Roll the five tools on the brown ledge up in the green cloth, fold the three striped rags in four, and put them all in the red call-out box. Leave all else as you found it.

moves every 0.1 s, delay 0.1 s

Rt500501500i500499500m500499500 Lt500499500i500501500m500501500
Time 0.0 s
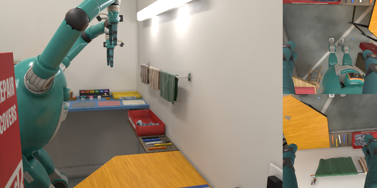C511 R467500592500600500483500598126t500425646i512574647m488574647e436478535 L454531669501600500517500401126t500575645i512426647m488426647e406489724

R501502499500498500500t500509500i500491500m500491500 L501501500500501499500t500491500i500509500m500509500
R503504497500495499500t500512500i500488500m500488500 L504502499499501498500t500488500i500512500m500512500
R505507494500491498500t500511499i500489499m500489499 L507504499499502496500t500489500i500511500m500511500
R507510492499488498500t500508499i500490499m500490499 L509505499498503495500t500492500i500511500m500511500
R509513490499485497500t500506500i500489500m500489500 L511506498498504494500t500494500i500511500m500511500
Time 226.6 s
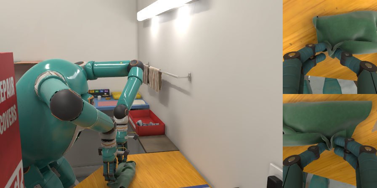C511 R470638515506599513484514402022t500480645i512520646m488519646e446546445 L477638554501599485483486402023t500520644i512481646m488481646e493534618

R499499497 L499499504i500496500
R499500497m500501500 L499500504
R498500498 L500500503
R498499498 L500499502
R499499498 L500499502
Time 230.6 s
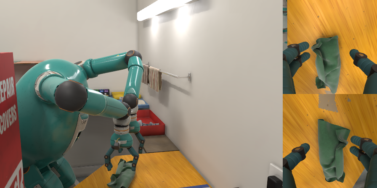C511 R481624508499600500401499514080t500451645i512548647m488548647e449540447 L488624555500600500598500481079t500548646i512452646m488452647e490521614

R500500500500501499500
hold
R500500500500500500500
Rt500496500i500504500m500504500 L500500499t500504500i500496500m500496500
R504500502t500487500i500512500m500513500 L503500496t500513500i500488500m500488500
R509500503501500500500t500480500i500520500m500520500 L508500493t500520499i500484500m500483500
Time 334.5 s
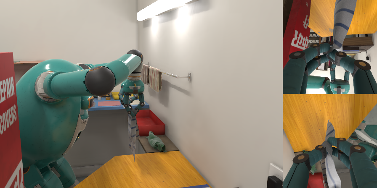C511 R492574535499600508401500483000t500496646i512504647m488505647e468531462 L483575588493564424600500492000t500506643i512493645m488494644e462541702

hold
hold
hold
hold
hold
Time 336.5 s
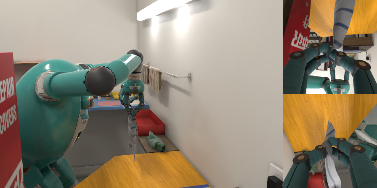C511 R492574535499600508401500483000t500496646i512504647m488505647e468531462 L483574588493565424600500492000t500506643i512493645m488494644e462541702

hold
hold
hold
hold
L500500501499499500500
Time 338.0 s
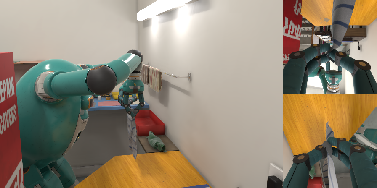C511 R492574533499600502402499483000t500496646i512504647m488505647e469530463 L482576589503548412600500504000t500506643i512493645m488494644e452543709

L500501502497497500500
R500500499499500500500 L500501501498499500500
hold
hold
hold
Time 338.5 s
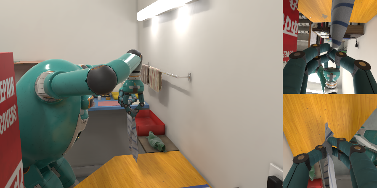C511 R492574533500600500402500483000t500496646i512504647m488505647e470530463 L483577589506544410600500507000t500506643i512493645m488494644e450544710

hold
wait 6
R499503501 L498503502
R496506502 L495506503501501500500
R494509504501500500500 L494509504502503500500
R494512505502500500500e499502499 L494512505502503500500
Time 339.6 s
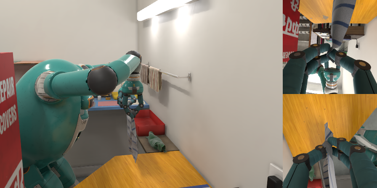C511 R491576534500600500402500483000t500496646i512504647m488505647e470530463 L481578590505545411600500506000t500506643i512493645m488494644e449544710

R495514505502500501500 L495514505503503500500
R496514505502500501500 L495514505503504500500
R497514504502500500500 L497514505503504500500
R498514503502500500500 L499514504503504500500
R501513502 L501513502502503500500
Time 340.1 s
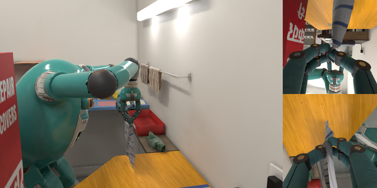C511 R489583536499600504402500483000t500496646i512504647m488505647e470533463 L479586593499549413600500499000t500506643i512493645m488494644e448547711

R504513501501500500500 L503513501502502500500
R508512501 L508512502
R512511502 L512510503502500500500
R515510503 L514510503
R516510503 L516510503
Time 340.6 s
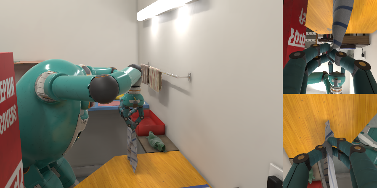C511 R493590537499600505402500483000t500496646i512504647m488505647e471537463 L483592593497552414600500497000t500506643i512493645m488494644e451552709

R515511502 L515511503501500500500
R514511502 L515510503502500499500
R514511502 L513510503
R513511502 L512511503501500500500
R512511502 L512512503
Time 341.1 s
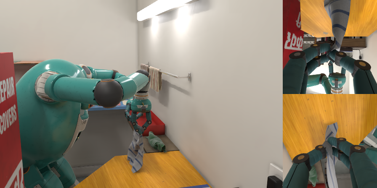C511 R501596539499600505402500483000t500496646i512504647m488505647e474541466 L491598595497553415600499496000t500506643i512493645m488494644e453556707

R512511502 L512511503501500500500
R512511502 L512511503
R512512502 L512512503502499500500
R511512502 L511512503
R511512502 L511511502
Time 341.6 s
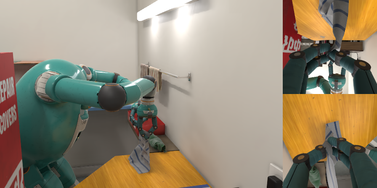C511 R507602540499600505402500483000t500496646i512504647m488505647e476545470 L497605596497555416600500497000t500506643i512493645m488494644e456561705

R512512502 L511512502501500500500
R511511502 L512512502
R511511501 L512512503501500499500
R512512501 L511512503
R511513502 L510512502501500500500
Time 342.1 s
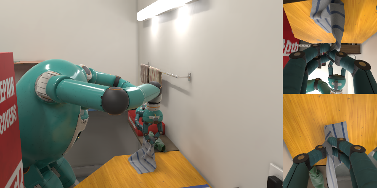C511 R514609541499600505402500483000t500496646i512504647m488505647e479549473 L504611597498556417600499497000t500506643i512493645m488494644e458565702

R510513502 L511512502
R510511501 L511511502501500500500
R509510501 L509510503
R507508501 L506508502501500500500
R505505501 L504506501
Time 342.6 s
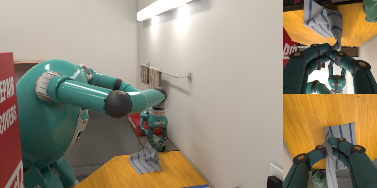C511 R519615542499600505402500483000t500496646i512504647m488505647e480552476 L509617598497557418600500497000t500506643i512493645m488494644e460570699

L503503501
R501501500
hold
hold
hold
R499501499500500499500 L499500500503500499500
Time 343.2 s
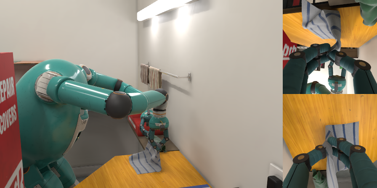C511 R520616542499600505402500483000t500496646i512504647m488505647e481553477 L510618598497557418600500497000t500506643i512493645m488494644e461571699

R498502499500500498500 L497501500505499498500
R496503499501500497500 L495502499507499498500
R495504499501500497500e496498493 L494503499509499497500
R495505498501500496500 L494504498511498497500e509481499
R494506498501500495500 L493505498512498497500
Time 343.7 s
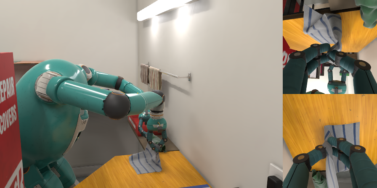C511 R518618542504600506402505483000t500496646i512504647m488505647e480553475 L508620598501567425600496498000t500506643i512493645m488494644e462566699

R493506498501500495500 L492504499513498496500
R494506498501501495500 L492504499513499496500
R494506498501501495500 L492504498512499496500
R494506498501500495500 L492505498512498497500
R495505498501500495500 L493505498512498497500
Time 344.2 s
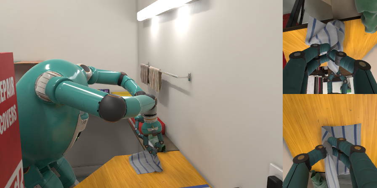C511 R515621541513599508402514483000t500496646i512504647m488506647e476554471 L504623597509581442599489500000t500506643i512493645m488494644e468559697

R495505498501501496500 L494504499511498497500
R496504498501500497500 L495503499508499498500
R497502498500500497500 L497502500506499498500
hold
L498501501
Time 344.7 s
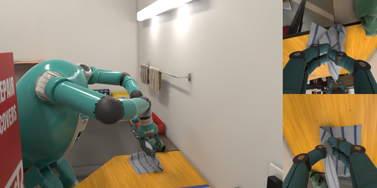C511 R513623541520598509404521484000t500496646i512504647m488506647e474556468 L502624596515588456599484501000t500506643i512493645m488494644e472559692

hold
hold
R500496499500500502500 L499497501499501502500
R499492499500500503500 L499493501497501503500
R498487498499500504500 L498488501495501504500
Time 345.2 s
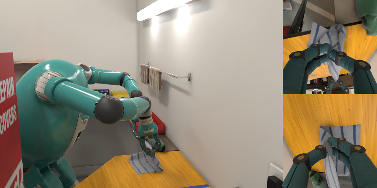C511 R513622541518598509403519484000t500496646i512504647m488506647e474555468 L502623596514588455599485501000t500506643i512493645m488494644e472559692

R497484498498500505500 L497485501494501505500
R496481498499500507500 L496483501492501506500
R494479498499500508500 L495482501491501507500
R493478498498500508500 L494480501491502507500
R493479498498500508500 L493480500491502507500e492492508
